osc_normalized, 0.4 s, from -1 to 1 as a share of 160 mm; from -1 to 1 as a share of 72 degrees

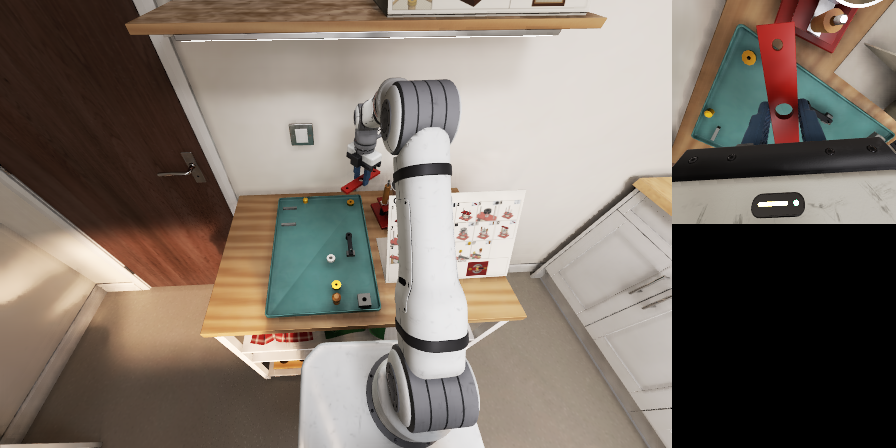R 685 33 1070, 0 1 -100, -76 -65 0, 32. Base. Head -2 50. Camera 2 147 1638, 65 -2 -76, -4 -100 0

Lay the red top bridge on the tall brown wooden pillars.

[-0.032, -0.545, 0.214, -0.001, 0.000, -0.220, 1.00, 0.000, 0.000, 0.000, 0.000, 0.000]
